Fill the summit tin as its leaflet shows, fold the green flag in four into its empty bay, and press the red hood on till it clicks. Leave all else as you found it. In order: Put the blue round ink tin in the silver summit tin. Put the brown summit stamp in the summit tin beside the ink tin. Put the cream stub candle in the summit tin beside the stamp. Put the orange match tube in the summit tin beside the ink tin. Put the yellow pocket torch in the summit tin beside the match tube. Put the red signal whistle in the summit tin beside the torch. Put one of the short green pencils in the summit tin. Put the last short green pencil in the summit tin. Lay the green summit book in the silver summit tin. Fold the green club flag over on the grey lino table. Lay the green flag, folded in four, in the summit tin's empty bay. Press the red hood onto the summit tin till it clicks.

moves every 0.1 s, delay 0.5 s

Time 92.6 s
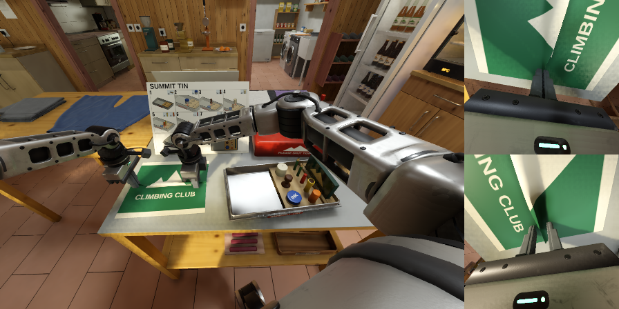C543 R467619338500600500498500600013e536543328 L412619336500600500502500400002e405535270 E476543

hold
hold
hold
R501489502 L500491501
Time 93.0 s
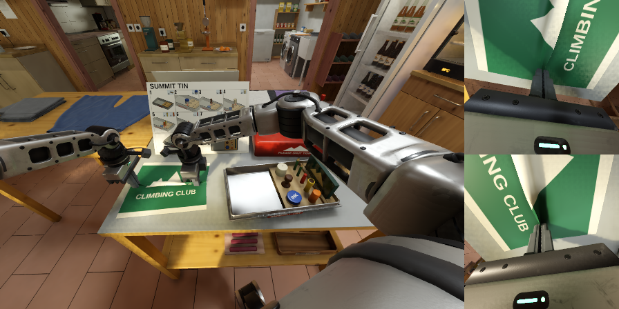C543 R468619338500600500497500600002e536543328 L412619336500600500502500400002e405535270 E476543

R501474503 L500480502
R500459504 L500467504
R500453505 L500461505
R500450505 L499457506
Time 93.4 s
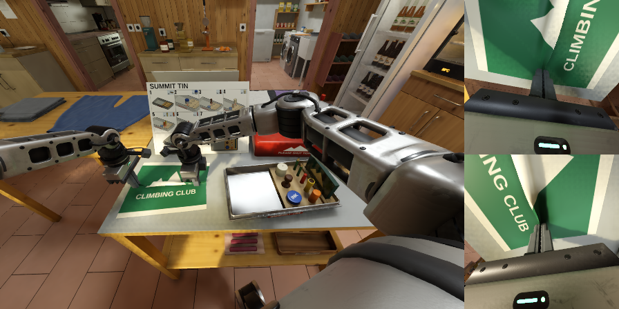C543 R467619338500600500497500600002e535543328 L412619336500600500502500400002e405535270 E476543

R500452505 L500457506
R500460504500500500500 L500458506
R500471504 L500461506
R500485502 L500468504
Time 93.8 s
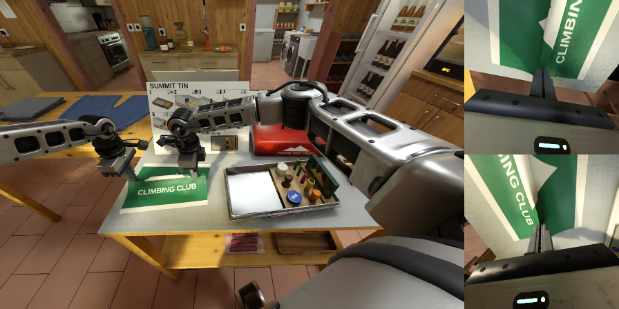C543 R468607340500600500498500600002e537538329 L412609337500600500502500400002e404531269 E476543

R500495501 L500477503
L500488502
L500496501
hold
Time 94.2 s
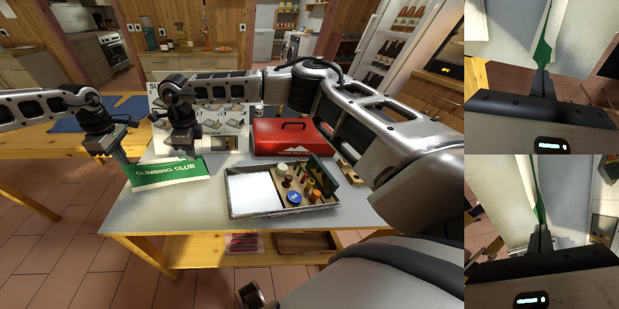C543 R468588341500600500498500600002e539528329 L412591339500600500502500400002e404522269 E476543

hold
hold
hold
hold
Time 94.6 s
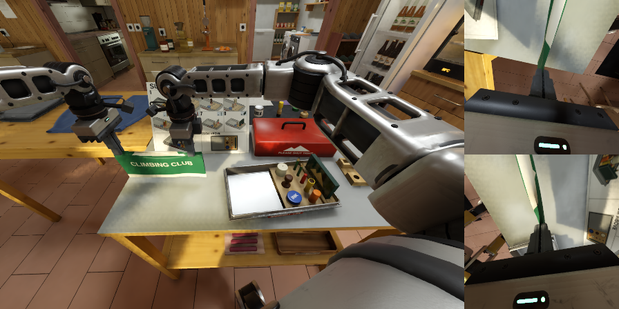C543 R468585342500600500497500600002e539526329 L412582340500600500502500400002e406518269 E476543

hold
hold
hold
hold
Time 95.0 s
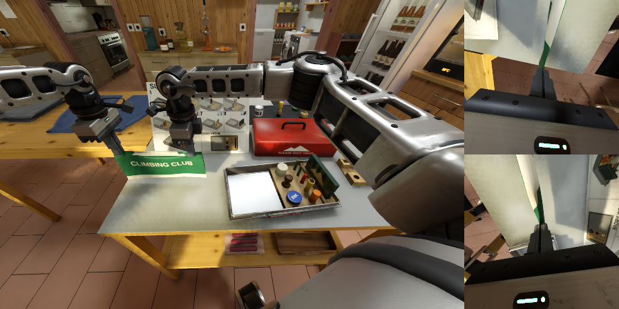C543 R468585342500600500497500600002e539526329 L412582340500600500502500400002e406518269 E476543

R500507493504500500500 L500508493504500500500
R500515485508500500500 L500517484508500500500
R500523477512500500500 L499525475512500500500e467493467
R501528473514500501500e496501499 L500530471515500500500
R501530472516500501500e493502499 L501533468516500500500
R501528472516500500500 L501532467516500500500e471508463
R500528473515500500500 L502531469516500500500e473519464
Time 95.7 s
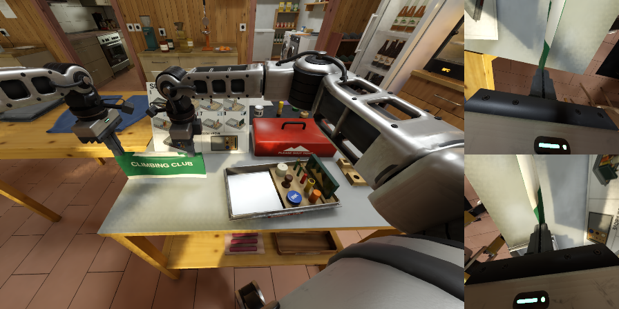C543 R468587341500600502498498600002e539526329 L412584339500600502502502400002e403517267 E476543

R500527475515500501500 L502531472515500500500e476530465
R501526475515500501500 L501528474515500500500e481530467
R501525476515500500500 L501526476515500501500e484528467
R500521480513500500500 L501522479513501501500
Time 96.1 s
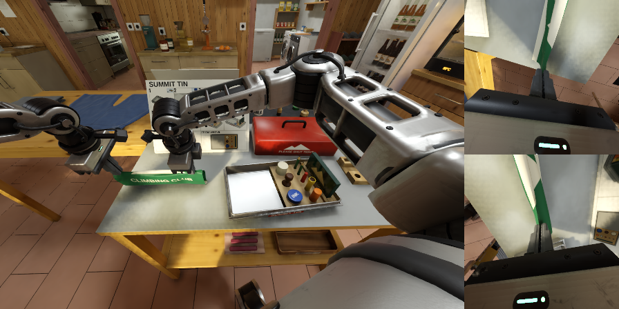C543 R468596330499597522498478597002e538526329 L412595328499597522503522403002e390514252 E476543

R500515486510500500500 L501517485510501500500
R501508493 L500509492
L500503498
R500501500
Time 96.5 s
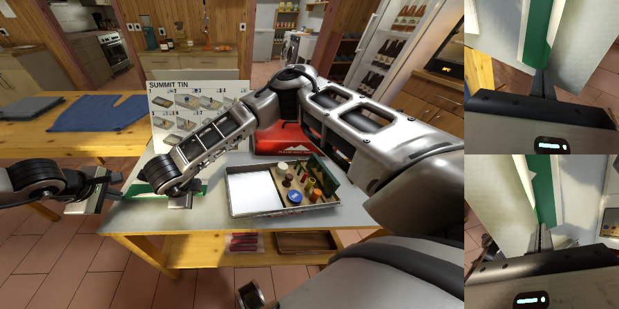C543 R468608319499590544498456590002e528531327 L412608315499590544503544410002e379525237 E476543

hold
L499500500
R500499500501500501500
R500500500501500501516 L500500500501500500516
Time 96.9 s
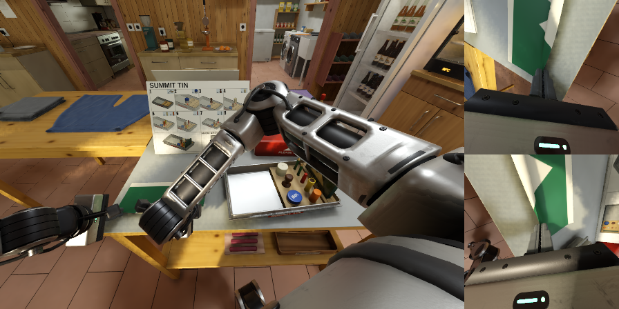C543 R468615313499583556497444583002e518537323 L413615308499583556502556417002e376534227 E476543

R500500500500500500500
L500500500
hold
R501494497 L500494497
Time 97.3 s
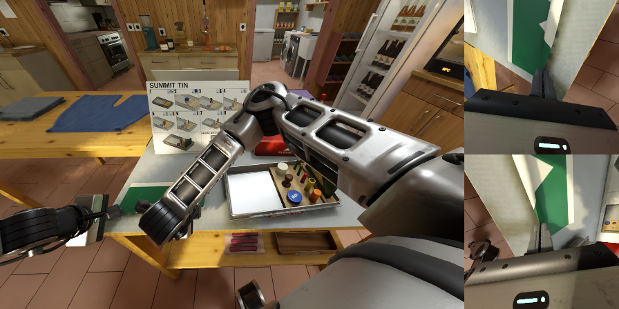C543 R468615313499583556497444583002e518537323 L413616308499583556502556417002e376534228 E476543

R501484491 L500483491e497498485
R499472490 L500470487e495493478
R496462495 L498460489
R495465501499504501526 L494460486496500500500
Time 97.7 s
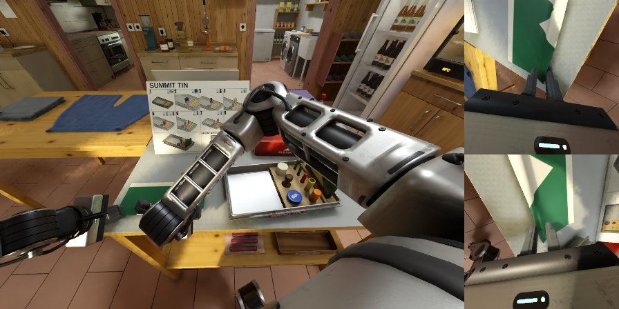C543 R468615312498583556498444582018e518537323 L413615308499582557502557418018e376534227 E476543

R495480503497510503500 L489467475489500500500
R494493504495515504500 L484473463484500500500
R493499504494517505500 L481475455482500500500
R493500504495518505500 L480475451481500500500
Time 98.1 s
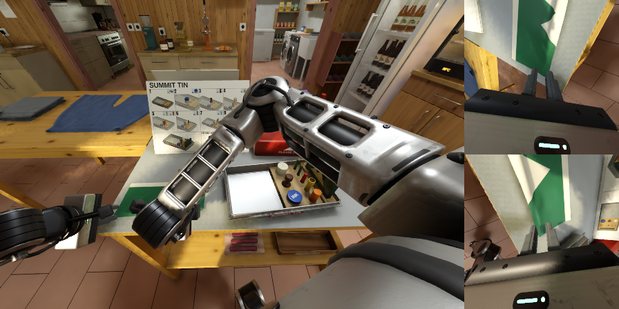C543 R468609310498583556498444583018e518533323 L413609305499582557502557418018e375532221 E476543

R492500504495518505500 L480475450481500499500
R490500505495518505500 L480475450481500499500
R489500505494517506500 L479474451481500500500
R490501505494517506500 L481477457483500500500
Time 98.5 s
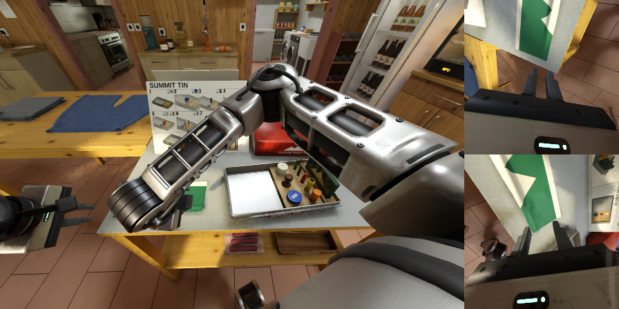C543 R466599311502585553510447584044e519529323 L408594295499589546502546411018e374525210 E476543

R490501506495517505500 L485482467486499500500
R490500505495517505500 L490489479490499500500
R490500505494518505500 L495496490
R489500505494518506500
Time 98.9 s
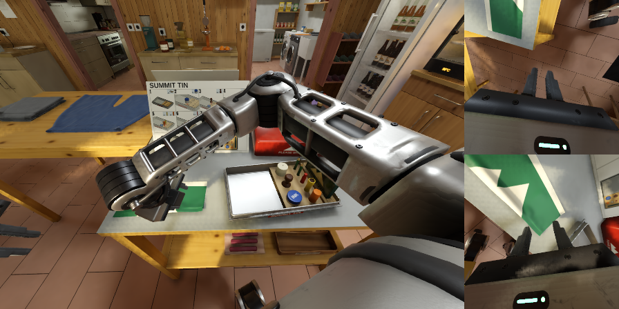C543 R462599313509589545537456582044e518533323 L400583274500598521502521402018e376526195 E476543

R489500505495517506500
R489501505495517505500
R489500505495517505500
R489500505494517506500
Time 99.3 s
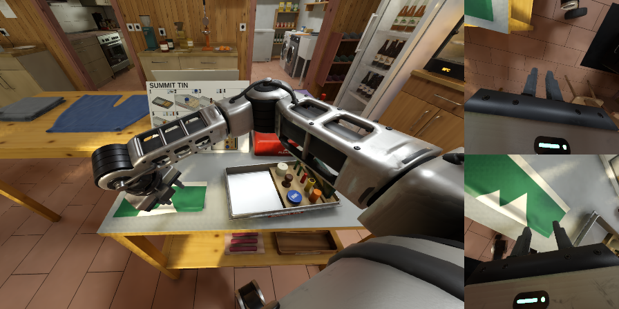C543 R458599315512593534560466573044e518535323 L394575260500600501502501400018e377527189 E476543

R489500505494517506500
R489500505495518505500
R489500504495518505500
R491501504495517506500
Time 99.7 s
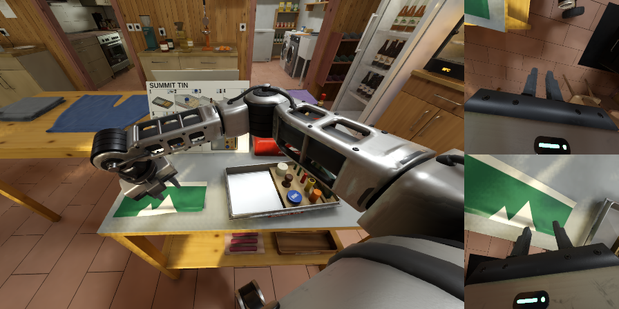C543 R453599317512597523579477556044e516538322 L394575259500600500503500400018e377527189 E476543

R493501503494517506500
R493503503495516505500
R491505504496514504500
R491512504497509503500
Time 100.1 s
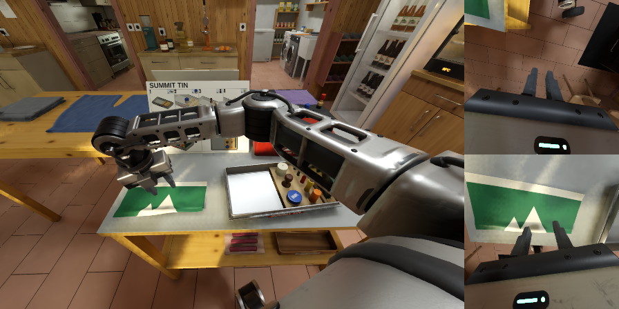C543 R449599319508599512593488535044e515540321 L394575259500600500503500400018e377527189 E476543

R493519504
R496518503
R498510501500500500500
hold
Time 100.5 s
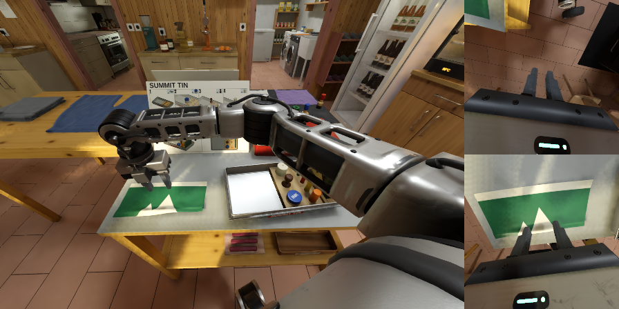C543 R445600320502600503599497511044e516543321 L394575259500600500503500400018e377527189 E476543

hold
hold
R501509500
R501518500
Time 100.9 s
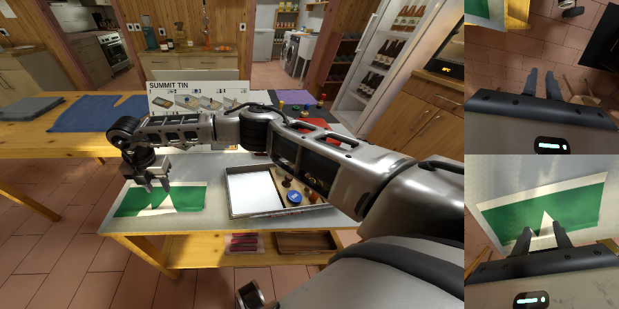C543 R442606322500600500600500503044e514546319 L394575259500600500503500400018e377527189 E476543

R501522500
R501520500
R501515500
R500511500
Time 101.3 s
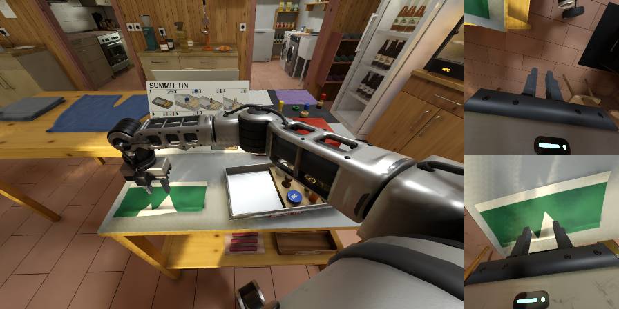C543 R442607322500600500600500503044e514547319 L394575259500600500503500400018e377527189 E476543

R500506500
R500503500500500500489
R500501500
R500501499500500500490
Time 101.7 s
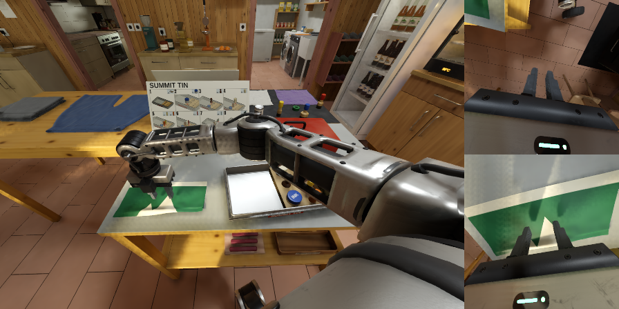C543 R443616322500600500600500503044e514551318 L394575259500600500503500400018e377527189 E476543

R500502499500500500490
R500502500500500500490
R500502500500500500490
R500501500500500500492
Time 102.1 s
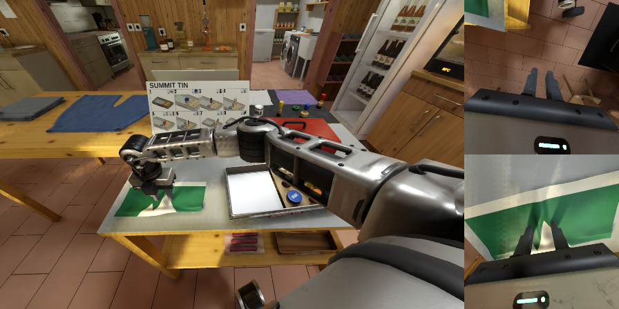C543 R443618322500600500600500503033e514552318 L394575259500600500503500400018e377527189 E476543

R500501500500500500493
R500500500
R500500500500500500495
hold
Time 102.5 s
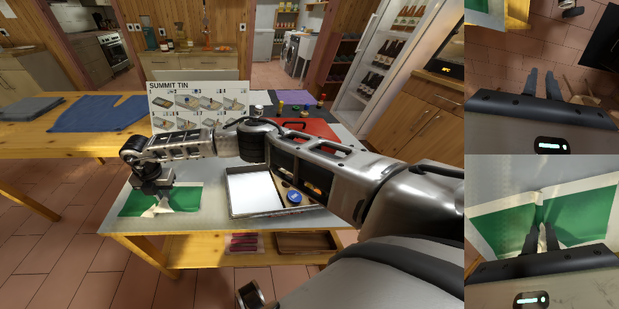C543 R442618322500600500600500503013e514552318 L394575259500600500503500400018e377527189 E476543

hold
hold
hold
R500493500
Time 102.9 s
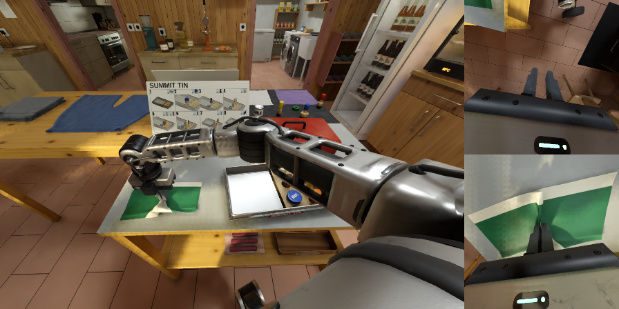C543 R442618322500600500600500503002e514552318 L394575259500600500503500400018e377527189 E476543

R500484500
R500477500
R500475500
R500478500
R500483500
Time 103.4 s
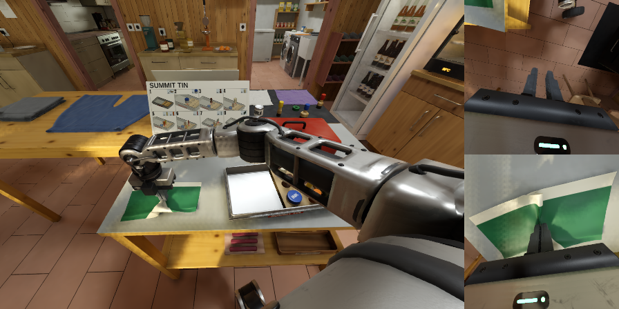C543 R443618322500600500600500503002e514552318 L394575259500600500503500400018e377527189 E476543

R500491500
hold
R500500500
hold
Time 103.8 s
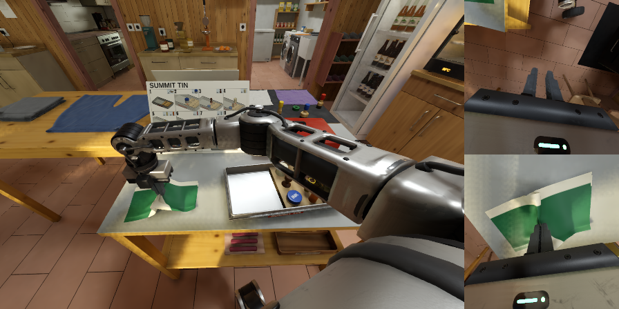C543 R442608322500600500600500503002e514548319 L394575259500600500503500400018e377527189 E476543

R500499500
R500490500
R500480500
R500469500
R500463500
R501461500
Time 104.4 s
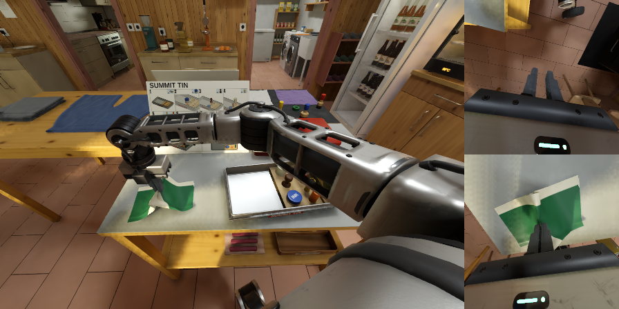C543 R442605322500600500600500503002e515546320 L394575259500600500503500400018e377527189 E476543

R500462500
R500469500
R500477500
R500488500
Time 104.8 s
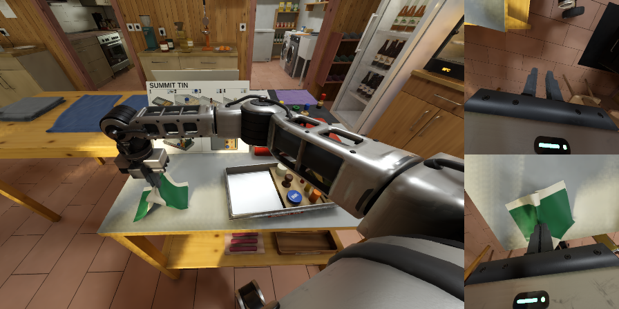C543 R442597322500600500600500503002e515542321 L394575259500600500503500400018e377527189 E476543

hold
hold
hold
hold
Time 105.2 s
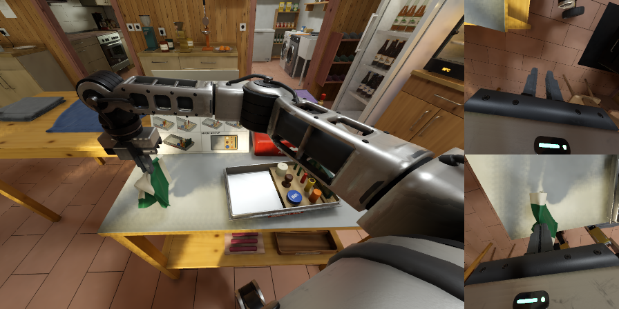C543 R443582322500600500600500503002e514534321 L394575259500600500503500400018e377527189 E476543

hold
hold
hold
hold
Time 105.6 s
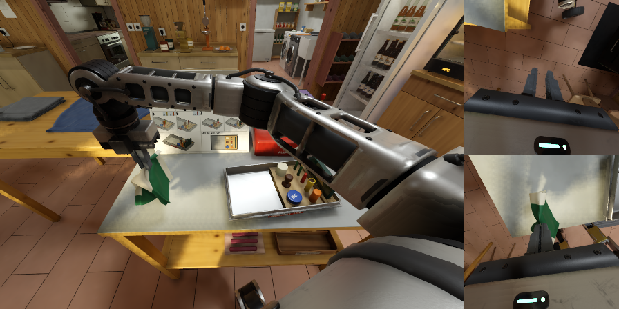C543 R443579322500600500600500503002e514532321 L394575259500600500503500400018e377527189 E476543

hold
R513500500500499501500
R528501500500498502500
R543502501500497503500
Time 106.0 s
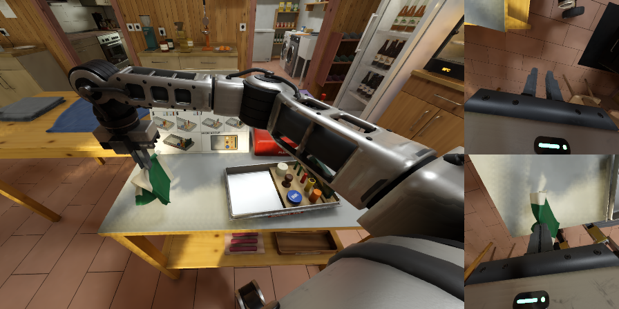C543 R443579322500600500600500503002e514532321 L394575259500600500503500400018e377527189 E476543

R551503501499496503500
R555503501499495504500
R556504501499495504500
R555508502499496505500
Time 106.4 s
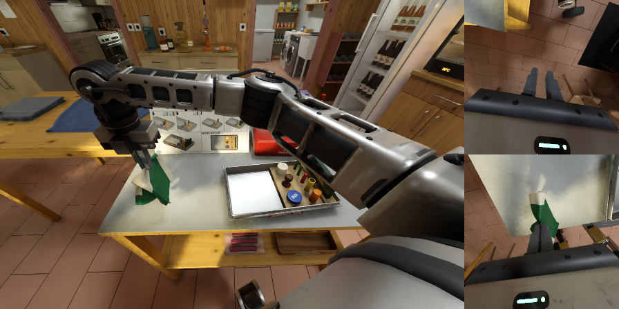C543 R444579322499600500600501504002e517532322 L394575259500600500503500400018e377527189 E476543

R554513503498497506500
R551519504498498508500
R548524505498499509500
R545527506499500508500
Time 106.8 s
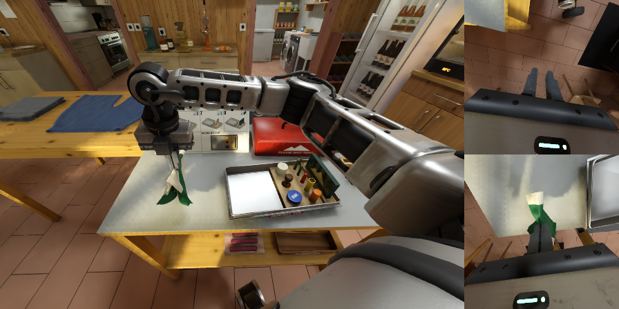C543 R465580322494600500599506509002e539535329 L394575259500600500503500400018e377527189 E476543

R542529506499500506500
R540530505499500505500
R538531506500500504500
R535529505500500503500
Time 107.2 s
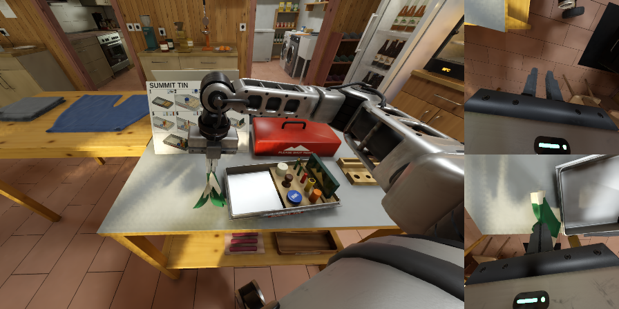C543 R487585324484599498598516513002e568541327 L394575259500600500503500400018e377527189 E476543

R533526504
R531522504500500501500
R529519504
R526516504
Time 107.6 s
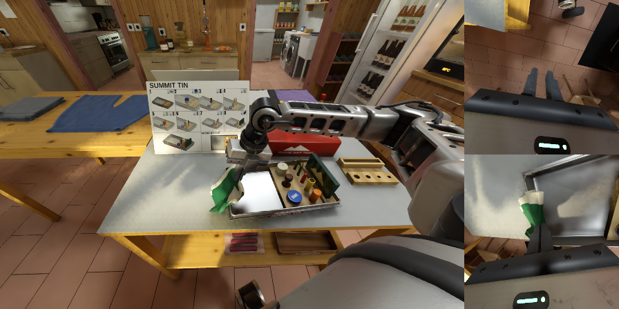C543 R506597326474596496596526513002e591544316 L394575259500600500503500400018e377527189 E476543

R522514504
R513508502
hold
R500500500
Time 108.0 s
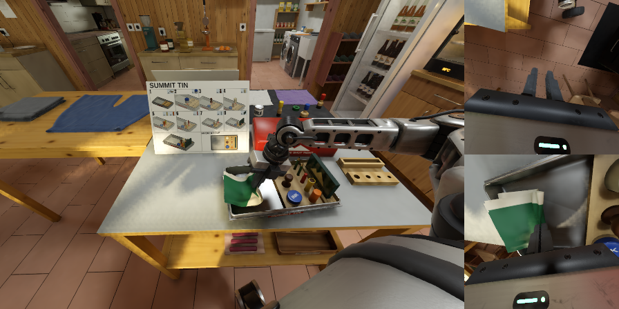C543 R520608328471596496595529513002e603543306 L394575259500600500503500400018e377527189 E476543

R500500500
R500500500500500500514
hold
hold
